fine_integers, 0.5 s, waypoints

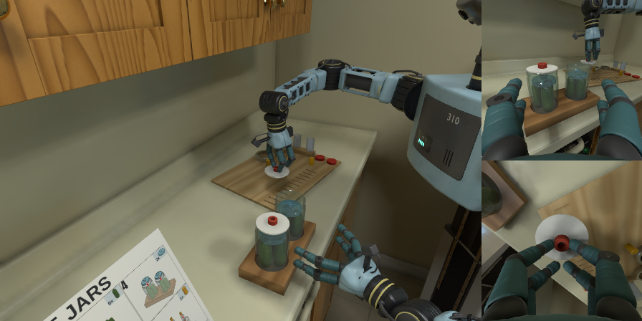R 452 -240 152, -14 -7 -99, 41 -91 0, 19, tips 18 -17 131, 19 18 131, -19 10 129, -19 -10 129. L 406 128 137, 53 -85 0, -85 -53 0, 112, tips 19 66 131, 19 -66 131, -19 -66 131, -19 66 131. Base. Camera 576 637 622, 1 -89 -46, -100 0 -3
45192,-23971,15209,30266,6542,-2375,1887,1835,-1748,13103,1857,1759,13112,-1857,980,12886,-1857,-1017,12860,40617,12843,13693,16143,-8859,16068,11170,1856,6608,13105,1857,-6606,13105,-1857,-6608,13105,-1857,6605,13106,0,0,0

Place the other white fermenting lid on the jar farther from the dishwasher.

44053,-10802,20005,29996,7579,-2432,394,1835,-1224,12914,1857,906,12839,-1857,934,12845,-1857,-999,12845,40612,12866,13693,16145,-8852,16060,11170,1856,6610,13105,1857,-6606,13105,-1857,-6606,13105,-1857,6614,13101,-6,12,3
